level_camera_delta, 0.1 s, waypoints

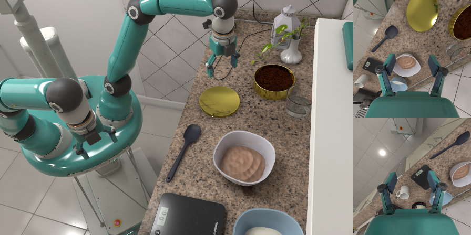R -270 670 449, 1 100 10, 83 -6 55, 74. L 91 696 752, 0 100 1, 91 -1 42, 78. Camera 989, -7 78 62, 100 9 0

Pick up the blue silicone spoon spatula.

R496520498521484494474 L476533478501507500464
